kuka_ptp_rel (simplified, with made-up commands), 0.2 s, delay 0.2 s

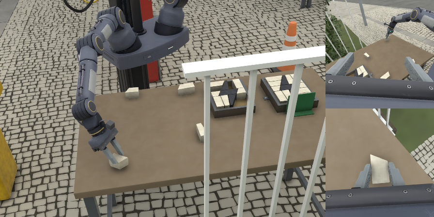R joints 41 70 5 25 8 61 106, 641 -563 65, 43 21 -88, 44 -90 0, 37. L joints 17 -23 -3 132 60 67 57, 318 141 433, 48 -83 -28, -88 -43 -22, 110. Torso joints 569. Base. Camera 1581 -965 1052, -66 44 -61, 60 80 -7

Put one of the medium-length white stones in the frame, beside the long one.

R: PTP_REL {A1 -2.06, A2 -7.26, A3 0.50, A4 13.32, A5 -0.62, A6 -5.54, A7 0.17}
R: GRIP(27.2)
L: PTP_REL {A1 0.00, A2 -0.02, A3 0.03, A4 -0.06, A5 -0.01, A6 0.02, A7 0.09}
